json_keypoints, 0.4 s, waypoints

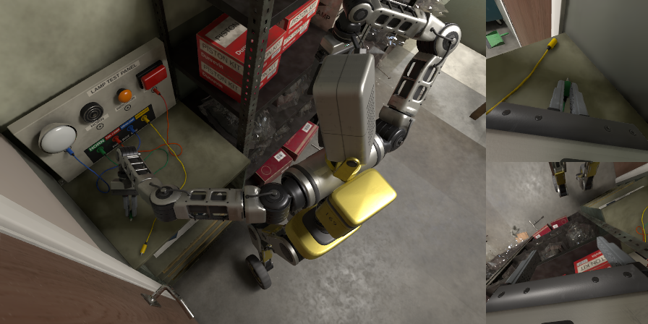R 301 -144 419, 2 2 -100, 0 100 2, 110. L 347 586 32, -65 39 -65, 51 86 1, 12. Base. Camera -114 488 1094, 36 -30 -89, -54 -84 7
{"right": {"points": [298.5, -147.4, 538.5, 301.1, -209.4, 417.0, 301.0, -79.4, 420.2]}, "left": {"points": [425.3, 539.1, 110.0, 355.1, 600.3, 32.6, 338.6, 572.5, 32.4]}, "base": [0.0, 0.0, 0.000]}

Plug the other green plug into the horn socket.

{"right": {"points": [298.2, -147.5, 538.6, 300.9, -209.5, 417.0, 300.7, -79.5, 420.3]}, "left": {"points": [403.8, 515.5, 174.9, 361.6, 588.8, 89.2, 345.6, 576.9, 89.2]}, "base": [0.1, 0.0, 0.000]}
